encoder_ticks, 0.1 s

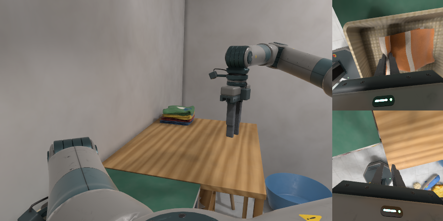R joints 114 62 -103 133 -76 89 -86, 434 -302 972, 0 0 -100, -41 -91 0, 28. L joints 85 36 -93 85 -94 83 -46, 685 232 810, 1 0 -100, 100 -8 1, 12. Torso joints 632. Base. Camera 423 562 1254, 27 -93 -24, -96 -29 1
3344,2758,875,3561,1178,3057,1066,28,3011,2456,990,3010,977,2992,1529,12,632,0,0,2048

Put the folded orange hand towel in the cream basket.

3344,2758,875,3561,1178,3057,1066,28,3004,2452,986,3000,1005,3020,1520,7,632,0,0,2048
